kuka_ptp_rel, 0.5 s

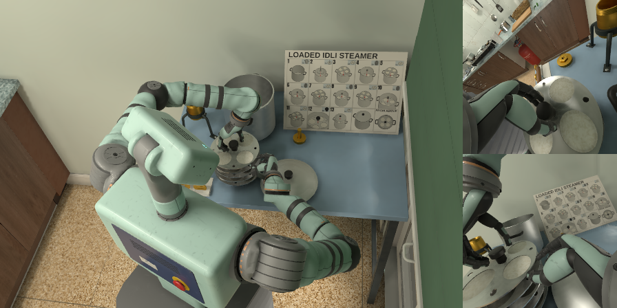R joints 38 22 -68 91 -5 -35 144, 445 105 132, 8 88 -47, 100 -10 0, 14, tips 13 21 104, 13 59 105, 5 37 63. L joints 74 41 -84 79 134 -121 -122, 455 197 162, 14 -10 -98, 79 -58 17, 43, tips 13 -11 105, 18 -67 105, 3 -66 105. Torso joints 380. Base. Camera -326 -490 1412, 46 42 -78, 55 -83 -12

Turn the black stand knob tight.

R: PTP_REL {A1 0.06, A2 -0.01, A3 0.00, A4 -0.15, A5 0.02, A6 0.14, A7 0.00}
R: GRIP(13.3)
R: SET_index({index_x -1.0, index_y -0.8, index_z 0.3})
L: PTP_REL {A1 0.00, A2 -0.14, A3 0.01, A4 -0.28, A5 0.03, A6 -0.06, A7 -0.11}
L: GRIP(13.0)
L: SET_thumb({thumb_x 1.0, thumb_y -13.9, thumb_z -2.5})
L: SET_index({index_x 0.3, index_y 8.7, index_z -1.0})
L: SET_middle({middle_x 0.8, middle_y 6.6, middle_z -0.9})
